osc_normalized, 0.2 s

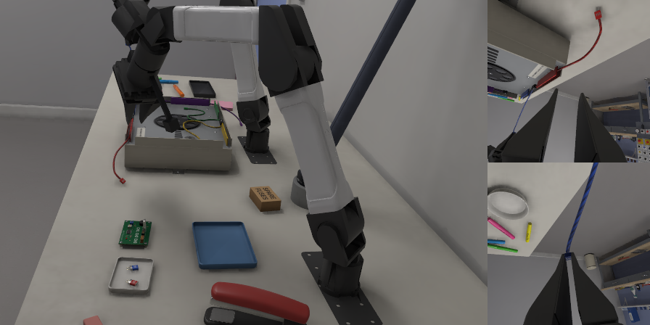R 403 -576 220, 36 -47 -80, 80 60 1, 8. L 389 -92 147, 22 -60 -77, 94 35 0, 26. Camera 403 918 489, -23 -89 -39, -97 20 10

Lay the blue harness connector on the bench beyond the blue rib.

[-0.011, -0.077, -0.137, 0.013, 0.002, 0.047, 0.93, 0.000, 0.000, 0.000, 0.000, 0.000, 0.000, 0.30]
